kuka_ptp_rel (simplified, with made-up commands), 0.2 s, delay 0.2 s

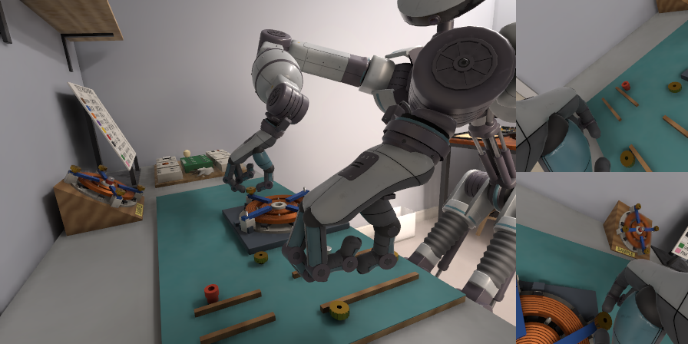R joints 148 31 -124 116 67 -78 116, 716 -95 69, -2 -2 -100, 88 -48 -1, 16, tips 24 32 133, 26 80 135, 9 55 78. L joints 145 70 -118 112 72 -51 40, 737 358 88, -1 0 -100, -99 16 0, 19, tips 24 -31 133, 25 -86 135, 9 -54 93. Torso joints 362. Base. Camera 923 626 313, -30 -92 -25, -94 33 -9

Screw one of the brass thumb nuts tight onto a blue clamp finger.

R: PTP_REL {A1 0.93, A2 3.20, A3 -1.91, A4 -0.96, A5 2.10, A6 13.36, A7 -19.31}
R: GRIP(12.8)
R: SET_middle({middle_x 0.0, middle_y -0.4, middle_z 4.1})
L: GRIP(19.4)
